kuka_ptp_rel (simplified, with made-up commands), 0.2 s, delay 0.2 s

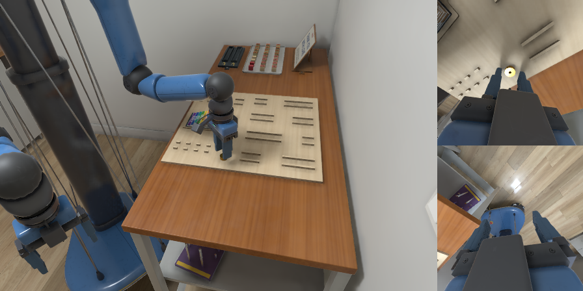R joints -7 9 105 0 -114 7, 474 -166 90, 0 0 -100, 0 -100 0, 94. L joints 16 1 106 0 -106 63, 422 316 43, 0 0 -100, 98 -18 0, 36. Torso joints 730. Base. Camera 940 -117 626, -60 48 -64, 66 75 -5

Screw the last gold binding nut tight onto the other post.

L: PTP_REL {A1 -0.02, A2 -0.13, A3 -1.35, A4 0.00, A5 1.47, A6 0.52}
L: GRIP(32.3)
